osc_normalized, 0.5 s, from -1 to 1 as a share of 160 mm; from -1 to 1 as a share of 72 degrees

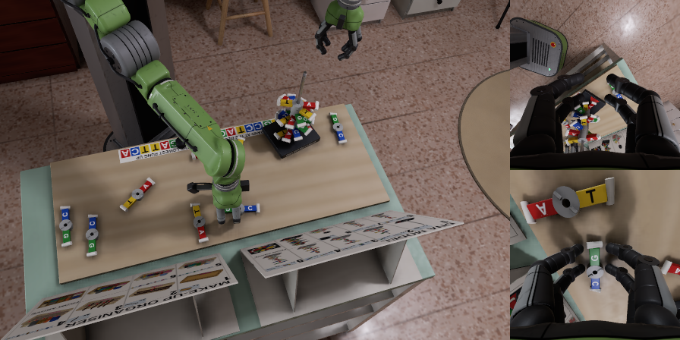R 576 -211 29, 3 3 -100, -75 66 0, 31, tips 18 -24 146, 18 24 146, -18 24 146, -18 -24 147. L 494 278 193, 1 -4 -100, 93 36 0, 32, tips 18 24 146, 18 -24 146, -18 -24 147, -18 24 147. Base. Camera 907 -552 1063, -30 40 -87, 73 69 6

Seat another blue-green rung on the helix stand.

[0.001, 0.002, -0.009, 0.000, 0.000, 0.000, 0.63, 0.000, 0.021, 0.000, 0.000, -0.024, 0.000, 0.000, -0.033, 0.001, 0.000, 0.035, -0.006, 0.000, 0.000, 0.000, 0.000, 0.000, 0.000, 0.49, 0.000, 0.000, 0.000, 0.000, 0.000, 0.000, 0.000, 0.000, 0.000, 0.000, 0.000, 0.000, 0.000, 0.000, 0.000]
